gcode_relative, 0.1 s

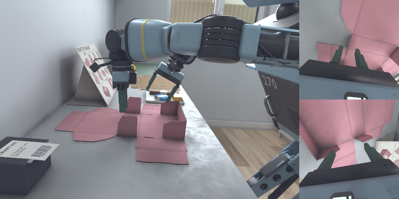R 509 -181 103, 43 -1 -90, 90 -2 43, 89. L 635 56 109, -7 0 -100, -1 -100 0, 37. Base. Camera 573 792 343, -3 -96 -27, -100 1 6

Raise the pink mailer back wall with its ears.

T1 G91 G1 X0.0 Y0.0 Z-1.0 A0.5 B0.2 C-0.5 S85.7
T2 G91 G1 X0.2 Y0.1 Z-12.1 A-0.3 B0.9 C0.0 S37.1
